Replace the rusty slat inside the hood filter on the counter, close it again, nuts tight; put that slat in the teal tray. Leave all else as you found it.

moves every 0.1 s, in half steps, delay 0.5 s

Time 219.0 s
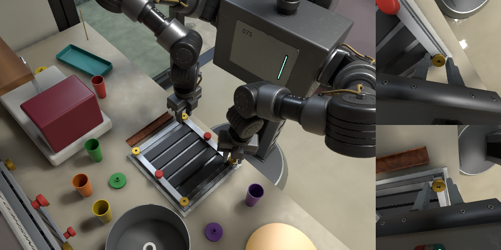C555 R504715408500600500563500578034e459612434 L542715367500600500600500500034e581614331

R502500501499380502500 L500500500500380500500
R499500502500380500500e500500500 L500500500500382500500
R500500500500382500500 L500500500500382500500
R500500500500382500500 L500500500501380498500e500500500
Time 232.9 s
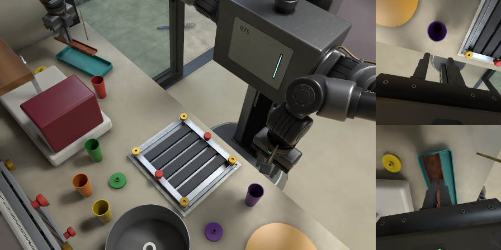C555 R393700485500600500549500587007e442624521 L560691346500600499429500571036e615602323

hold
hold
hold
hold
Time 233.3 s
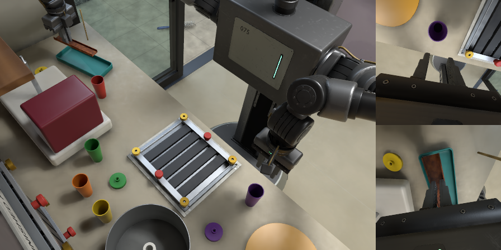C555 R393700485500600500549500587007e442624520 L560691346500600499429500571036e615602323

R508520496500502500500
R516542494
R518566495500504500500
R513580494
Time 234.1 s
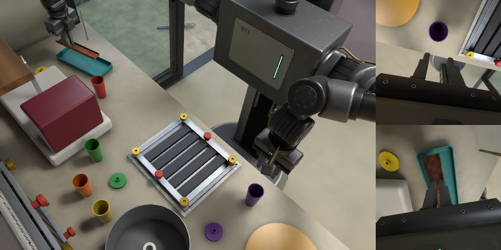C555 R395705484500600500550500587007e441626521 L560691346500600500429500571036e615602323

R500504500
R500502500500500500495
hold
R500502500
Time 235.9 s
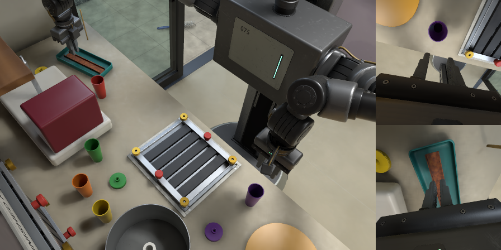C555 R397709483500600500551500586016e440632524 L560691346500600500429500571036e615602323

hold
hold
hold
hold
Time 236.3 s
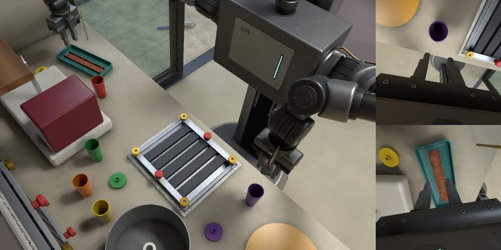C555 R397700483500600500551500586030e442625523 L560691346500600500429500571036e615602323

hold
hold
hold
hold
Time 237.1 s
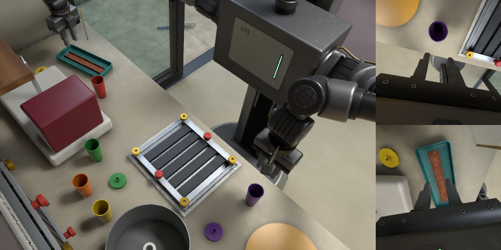C555 R397700483500600500551500586030e442625522 L560691346500600500429500571036e615602323

done
